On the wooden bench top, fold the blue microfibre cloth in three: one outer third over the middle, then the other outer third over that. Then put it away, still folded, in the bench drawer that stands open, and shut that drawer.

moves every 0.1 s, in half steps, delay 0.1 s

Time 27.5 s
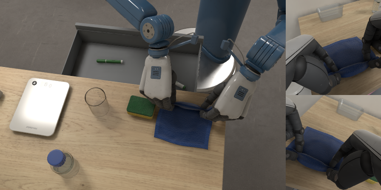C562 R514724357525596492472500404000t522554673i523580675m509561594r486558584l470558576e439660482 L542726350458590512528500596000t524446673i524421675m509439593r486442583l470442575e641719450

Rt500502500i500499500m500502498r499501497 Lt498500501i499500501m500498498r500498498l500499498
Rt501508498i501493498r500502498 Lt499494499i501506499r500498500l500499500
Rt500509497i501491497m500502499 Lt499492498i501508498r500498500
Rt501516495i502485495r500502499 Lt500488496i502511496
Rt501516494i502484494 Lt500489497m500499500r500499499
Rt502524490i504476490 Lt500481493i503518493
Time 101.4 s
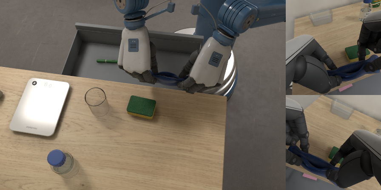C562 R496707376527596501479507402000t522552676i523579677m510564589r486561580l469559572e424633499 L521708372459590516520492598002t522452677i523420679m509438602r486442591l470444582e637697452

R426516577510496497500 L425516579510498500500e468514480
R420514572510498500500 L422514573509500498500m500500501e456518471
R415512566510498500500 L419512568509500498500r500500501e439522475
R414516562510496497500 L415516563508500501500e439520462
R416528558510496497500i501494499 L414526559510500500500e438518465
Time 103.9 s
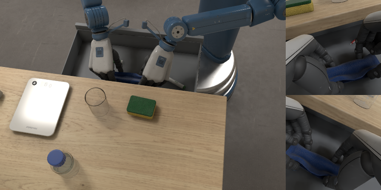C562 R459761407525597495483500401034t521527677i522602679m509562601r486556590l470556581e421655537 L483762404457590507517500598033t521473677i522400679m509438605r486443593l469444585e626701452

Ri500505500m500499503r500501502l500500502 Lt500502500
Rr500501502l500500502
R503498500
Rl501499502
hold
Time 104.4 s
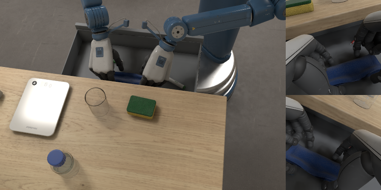C562 R459761407525597495483500401046t521520676i522613678m509562605r486556594l469556584e421655537 L483762404457590507517500598047t521480676i521387678m508438605r486443593l469444585e626701452

hold
hold
hold
L502498499
R502498499
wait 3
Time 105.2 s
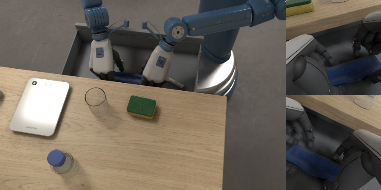C562 R459761406525597495483500401046t521520676i522613678m509562605r486556594l470555585e421655536 L483762403457590507517500598047t521480676i521387678m508438605r486443593l469444585e626701452

R503486503 L501490502
R501472504 L501476502
R498446504 L501456502e498500488
R495426507500500503500t500502500i500498500 L501436502e499502486
R484414518493500511500t500506500i500495500 L510418500498500494500e495502484
R470416532486502521500t500509500i500492500 L519406498498500488500e489504480
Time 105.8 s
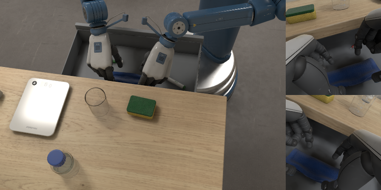C562 R458751407524597495483499402046t521520676i522613678m509562605r486556594l470555585e418651539 L483753403457590507517500599047t521480676i521387678m508438605r486443593l469444585e627701451

R460420545483502529500t500511500i500490500 L525400496497500484500e483504475
R462428551483502529500t500511500i500489500 L529406495498500481500e476506473
R472452545486502521500t500510500i500489500 L522432495499502486500
R485474535489502512500t500510500i500489500 L513460497500502490500
R495488529492500506500t500510500i500489500e512518547 L509476498499500493500
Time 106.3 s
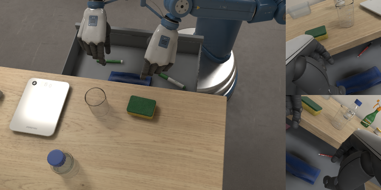C562 R448732417502598481482481403024t521535677i522599678m509562605r486556594l470555585e416650560 L490731402467594505517501599047t521480676i521387678m508438605r486443593l469444585e625701446

R495486529493500508500t500510500i500488500e530540556 L507478497499500493500
R497486531493500508500t500510500i501488500e551564564 L509478498
R498488535492500506500t500510500i501493500e566574570 L510476500499500496500
R500492544491500505500t500503500i501495500e573570575 L508482501499500496500
R501496553493500503500t500504500e574558579 L506486501
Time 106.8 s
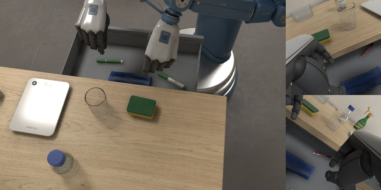C562 R446728424496597474484474405000t521550677i523582679m509562605r486556594l470555585e425662576 L492725401472596505517500599047t521480676i521387678m508438605r486443593l469444585e622702445

R504498556491500502500t500502499i501494498m500500499r499501499l500500499e570546577 L503488500499500498500
R504500556491502502500t500501500i500499500m499500500r499501500l500501500e566536575 L504488499499500498500
R508500561490502503500t500501500l500501500e567530580
R510500569488500502500m500500501l500500501e572522586
R510502576488500502500l500499500e573512590
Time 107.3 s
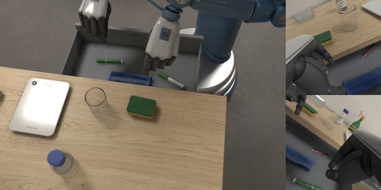C562 R446727438494594467484466407000t521553676i523579679m508561605r486557594l470556585e443673596 L493723401474596504517500599047t521480676i521387678m508438605r486443593l469444585e621702444

R512502582487500503500e572500593
R513504587487500503500e571488597
R513506592487500503500e571478597
R513508592484500503500l501500500e568470594
R514514591484500503500e565466587
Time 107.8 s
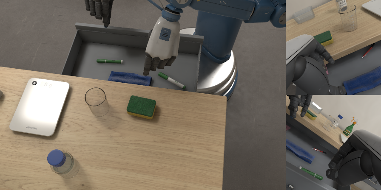C562 R448727459492589456485455412000t521554677i523579679m509561606r485557594l469555585e462671622 L493723401474596504517500598047t521480676i521387678m508438605r486443593l469444585e621702444

R512542575483500504500e564480564
R510578557480500504500
R505598532481500502500
R504594512484500503500
R504570499488502502500 L502498499
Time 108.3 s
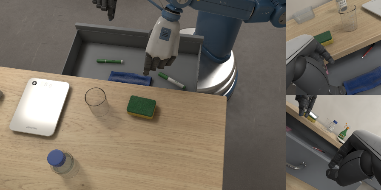C562 R450740476490580441487440421000t521554677i523579679m509561606r485557594l470555585e477668635 L493723401474596504517500599047t521480676i521387678m508438605r486443593l469444585e620703444

R503546497494502502500
R504522499498500501500
hold
hold
hold
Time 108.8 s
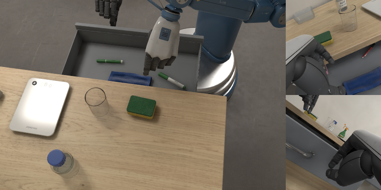C562 R450751475489576436487435425000t521554677i523579679m509561606r485557594l470555585e480673632 L493722401474596504517500599047t521480676i521387678m508438605r486443593l469444585e620703444

hold
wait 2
R500498497 L503500497
hold
L504498499
hold
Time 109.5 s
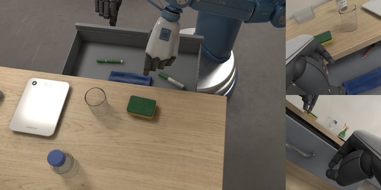C562 R450751475489576437487436425000t521554677i523579679m509561606r485557594l470555585e480673631 L493723401474596504517500599047t521480676i521387678m508438605r486443593l469444585e621703444

hold
R502500490
R501502479
R499504467 L502500499
R497504461
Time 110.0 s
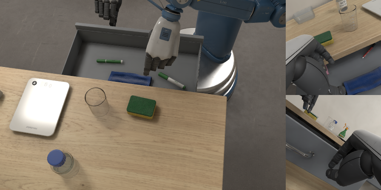C562 R450751473489576437487436425000t521554677i523579679m509561606r485557594l470555585e479675630 L493722401474596504517501599047t521480676i521387678m508438605r486443593l469444585e621703444

R495502455497502500500
R495504453494502499500
R493508434488500502500i499508502
R488510418485500504500i498509502
R486510409483500504500i498511503
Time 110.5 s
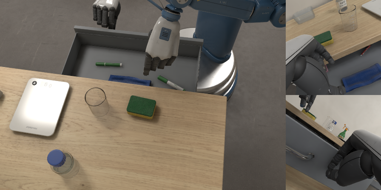C562 R448753461489573433487432428000t521553677i524572676m509561606r485557594l470555585e478681620 L493722401474596504517501599047t521480676i521387678m508438605r486443593l469444585e621703444

R486512406483500504500i498512503
R486512406483500504500i498512503
R487510408481502505500i498512503
R487510408481502505500i498511502
R487510408481502502500i498510502
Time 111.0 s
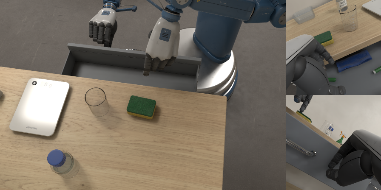C562 R444755438487561422490421440000t521554677i523578678m509562606r485557594l470555585e476692598 L493723400474596504517501599047t521480676i521387678m508438605r486443593l469444585e621703443

R486510406481500502500
R484510407483500504500
R486510409485502504500
R485508412490502503500
R486506416494502502500i499505502
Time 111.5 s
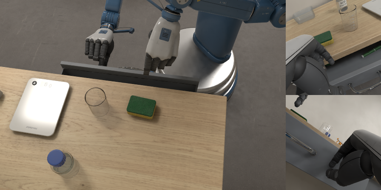C562 R440757414485546413492411454000t521554677i522582678m509562606r485557594l470555585e474699571 L493723400474596504517501599047t521480676i521387678m508438605r486443593l469444585e621703444

R488504418496502501500
R487504420496500501500i499503501e484490397
R487504420496500501500i500502501e480484395
R488504425i500501500e485480399
R491504435500502500500i499500500e492480407
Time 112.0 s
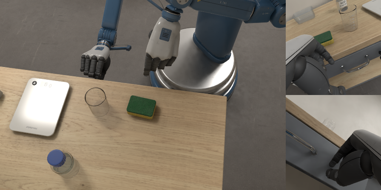C562 R436759394485540409493408461000t521554677i522583679m509562606r485557594l470555585e471698545 L493723400474596504517501599047t521480676i521387678m508438605r486443593l469444585e621702444

R494500451500502500500i500499500e493482428
R496500467e495488450
R496500475i500499500e496490460
R495498478e495488463
R498498481i500498499e496488467
